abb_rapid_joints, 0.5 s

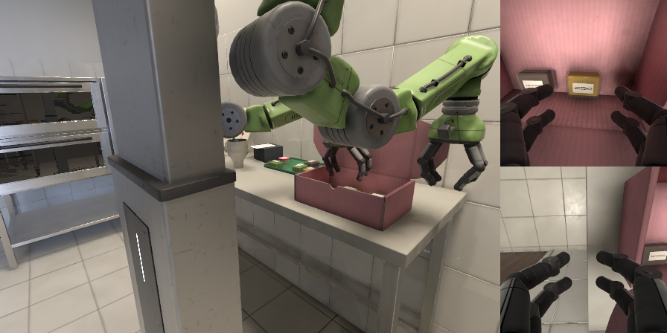R joints 14 -36 83 66 122 146 18, 424 -282 118, 4 0 -100, 0 100 0, 32, tips 18 -24 146, 18 24 146, -18 24 147, -18 -24 146. L joints -35 -28 74 63 37 -120 -15, 435 -32 85, 21 -7 -98, 0 100 -7, 75, tips 18 46 147, 18 -46 147, -18 -46 147, -18 45 147. Torso joints 707. Base. Camera -269 -425 315, 61 75 -26, 77 -64 -4
T_ROB_R: MoveAbsJ [14.3,-35.6,83.2,66.2,122.2,146.0,17.6], vmax, fine, tool0;
T_ROB_R: g_MoveTo 31.9;
T_ROB_R: Set_thumb [18.4,-24.1,146.3];
T_ROB_R: Set_index [18.4,23.8,146.4];
T_ROB_R: Set_middle [-18.4,23.6,146.6];
T_ROB_R: Set_ring [-18.4,-23.8,146.3];
T_ROB_L: MoveAbsJ [-35.0,-27.8,73.8,63.4,37.1,-119.6,-15.0], vmax, fine, tool0;
T_ROB_L: g_MoveTo 75.4;
T_ROB_L: Set_thumb [18.4,45.8,146.6];
T_ROB_L: Set_index [18.4,-45.6,146.6];
T_ROB_L: Set_middle [-18.4,-45.8,146.6];
T_ROB_L: Set_ring [-18.4,45.4,146.8];
Set_torso [707.2];
Set_base [0.0,0.0,0.0];

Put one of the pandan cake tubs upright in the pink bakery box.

T_ROB_R: MoveAbsJ [14.3,-35.5,83.2,66.2,122.3,145.9,17.6], vmax, fine, tool0;
T_ROB_R: Set_thumb [18.4,-24.2,146.2];
T_ROB_R: Set_index [18.4,23.6,146.3];
T_ROB_R: Set_middle [-18.4,23.5,146.4];
T_ROB_R: Set_ring [-18.4,-23.9,146.3];
T_ROB_L: MoveAbsJ [-17.8,-41.9,85.0,71.6,49.7,-133.1,-23.7], vmax, fine, tool0;
T_ROB_L: g_MoveTo 75.9;
T_ROB_L: Set_thumb [18.4,46.0,146.6];
T_ROB_L: Set_index [18.4,-46.0,146.6];
T_ROB_L: Set_middle [-18.4,-46.1,146.6];
T_ROB_L: Set_ring [-18.4,45.8,146.8];
Set_base [0.1,0.0,0.0];
